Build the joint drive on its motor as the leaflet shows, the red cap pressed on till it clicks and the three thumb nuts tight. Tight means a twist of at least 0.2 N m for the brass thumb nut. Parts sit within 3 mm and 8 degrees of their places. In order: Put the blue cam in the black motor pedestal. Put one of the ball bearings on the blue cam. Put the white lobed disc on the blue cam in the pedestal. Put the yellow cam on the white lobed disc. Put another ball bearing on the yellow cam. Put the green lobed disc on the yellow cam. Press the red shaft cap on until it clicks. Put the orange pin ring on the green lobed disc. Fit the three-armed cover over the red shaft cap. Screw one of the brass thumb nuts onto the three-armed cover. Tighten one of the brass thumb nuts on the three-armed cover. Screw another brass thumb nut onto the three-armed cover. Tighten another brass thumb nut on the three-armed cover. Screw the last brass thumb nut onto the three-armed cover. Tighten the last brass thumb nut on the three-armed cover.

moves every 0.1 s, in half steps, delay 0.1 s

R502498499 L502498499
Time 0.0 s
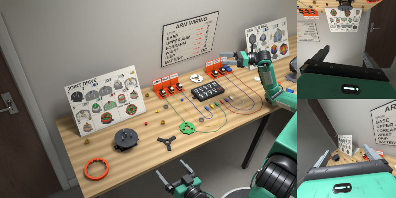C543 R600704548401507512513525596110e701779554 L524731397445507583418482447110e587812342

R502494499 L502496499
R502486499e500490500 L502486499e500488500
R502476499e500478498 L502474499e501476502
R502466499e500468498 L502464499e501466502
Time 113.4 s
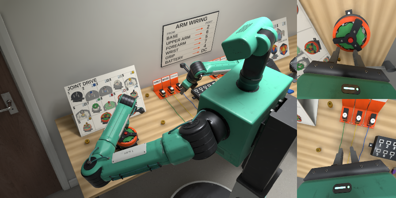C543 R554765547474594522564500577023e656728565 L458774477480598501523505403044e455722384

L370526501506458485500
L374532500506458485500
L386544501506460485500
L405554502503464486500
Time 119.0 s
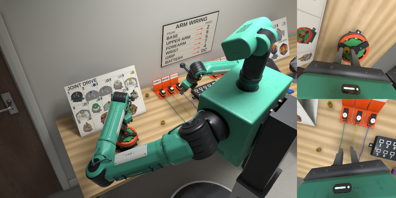C543 R554765547474594522564500577023e656728565 L470774483501600501571501430025e458728390

hold
hold
L502502500500546500500
L502506500500592502500
L504506499500608502500
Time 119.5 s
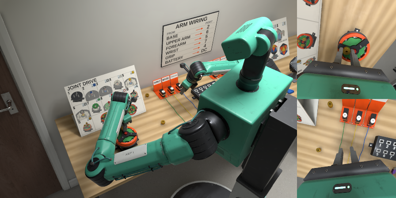C543 R554765547474594522564500577023e656728565 L470774483500600501544501410025e457726390

L504506499500610502500
L505506497500612500500
L505506497500612500500
L503506497500610500500
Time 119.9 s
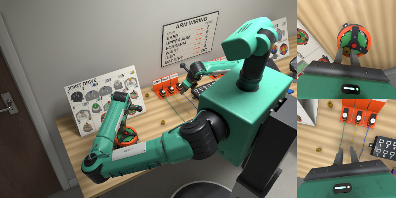C543 R554765548474594522564500577023e656728565 L470775483500600501463501407025e455721391

L502506499498610500500
L502506499498610501500
L500506500500612502500
L500506500500612500500
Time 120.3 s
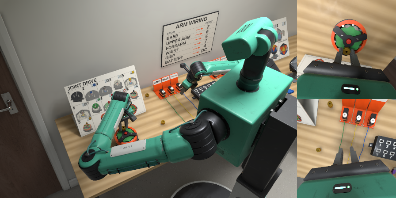C543 R554765547474594522564500577023e656728565 L470775483500600501406501465025e453716391

L500504498500610500500
L500504498500610502500
L501504496500612502500
L499504496500612502500
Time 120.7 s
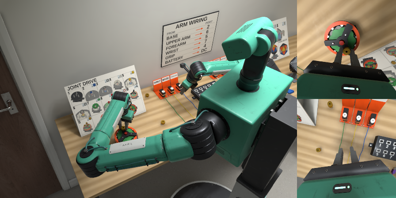C543 R554765548474594522564500577023e656728565 L471775483501600501411500546025e451712392

L499504496500610502500e493478504
L499504496500610502500
L499504496500610502500
L499504498500610502500
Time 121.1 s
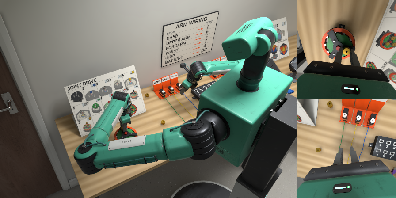C543 R554765548474594522564500577023e656728565 L471775483501600501484499599025e450707392

L499504498500610502500
L497504497500610502500
L497504497500610502500
L497504497500610502500
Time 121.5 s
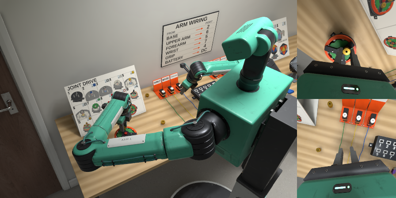C543 R554765547474594522564500577023e656728565 L471775483501600501554499584025e449704393

L497502497500610502500
L497498497501610502500e495476505
L499494498501604502500
L498492500500564502500
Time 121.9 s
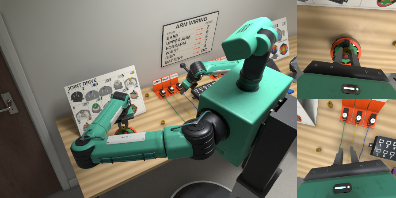C543 R554765548474594522564500577023e656728565 L471775483501600501598498518025e448700394

L498492500500522502500
hold
hold
L498496500501452502510
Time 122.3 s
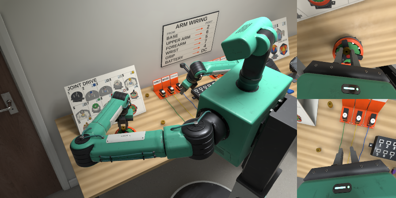C543 R554765548474594522564500577023e656728565 L471775483501600501599499513025e448699394

L498500500502404500509
L498500500500386500500
L500500498500386500500
L502500499500386500500
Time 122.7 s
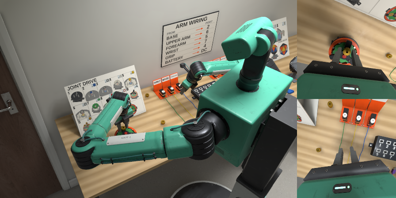C543 R554765548474594522564500577023e656728565 L470775483501600501564499577034e448703393

L502500499500388498500
L502500499500386498500
L500498498502386500500
L500498498502388500500
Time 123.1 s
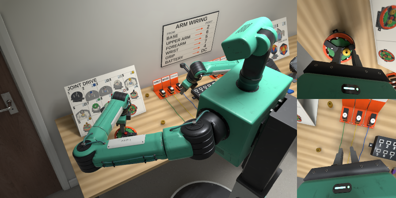C543 R554765547474594522564500577023e656728565 L470775483501600501483499598034e449707392

L500498498500388500500e504514501
L502500499500386498500
L502498500502386499500
L502498499500386500500
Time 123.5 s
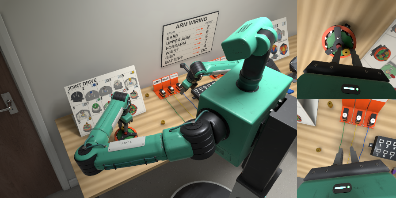C543 R554765548474594522564500577023e656728565 L470775483501600501409500541034e451711391

L502498499500388500500
L502500499500388498500
L502500499500386498500
L500498498500386500500e506516501
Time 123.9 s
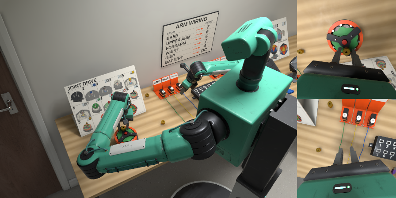C543 R554765547474594522564500577023e656728565 L470775483501600501410501457034e452716391

L500498498500386500500
L502498499500388500500
L502498499500388500500
L500500498500386500500
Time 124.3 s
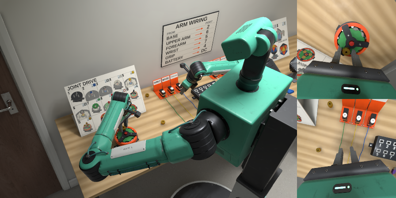C543 R554765548474594522564500577023e656728565 L471775483501600501463501407034e454720391

L500500498500386500500
L502498499500386500500
L502498499500386500500
L502498500502388499500
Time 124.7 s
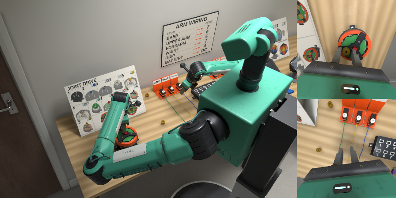C543 R554765548474594522564500577023e656728565 L471775483501600501547500412034e457726391

L500500498502394499500
L500500498500436500500
L502498499498478500500
hold
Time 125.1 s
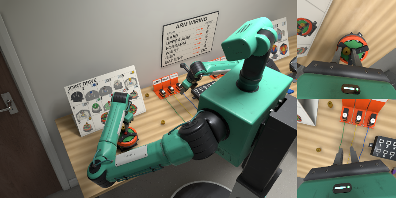C543 R554765547474594522564500577023e656728565 L470775483501600501584500446034e460730391

hold
L500500498501548502482
L500500498501596502500
L500498498500612502500
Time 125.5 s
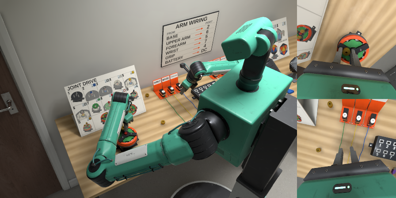C543 R554765548474594522564500577023e656728565 L470775483500600501560501420025e458728390

L500498498500614500500e483466504
L500498498500614502500
L500498498500612502500
L500498498500614502500
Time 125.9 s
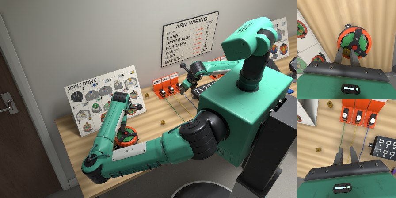C543 R554765547474594522564500577023e656728565 L471775483501600501468501405025e455721391

L500498498500614502500
L500498498500612502500
L500498498500612502500
L500498498500614502500
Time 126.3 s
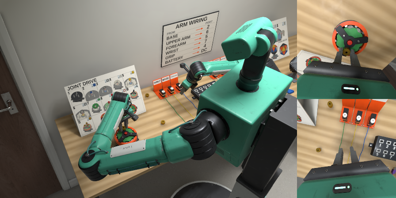C543 R554765548474594522564500577023e656728565 L471775483501600501412501453025e453716391

L500498498500614502500
L500498498500612502500
L500498498500612502500
L500498498500614502500
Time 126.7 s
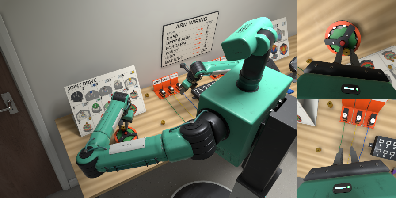C543 R554765547474594522564500577023e656728565 L471775483501600501407501537025e451712392

L500498498500614502500
L500498498500614502500e492474506
L500498498500614502500
L500498498501612502500
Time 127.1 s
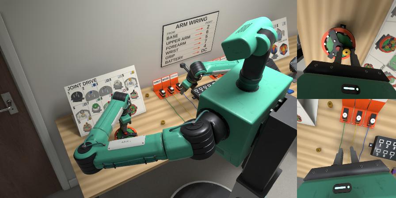C543 R554765548474594522564500577023e656728565 L471775483501600501468500595025e450707393

L500498498501612502500
L499498498500614502500
L499498498500614502500
L499498498500614502500
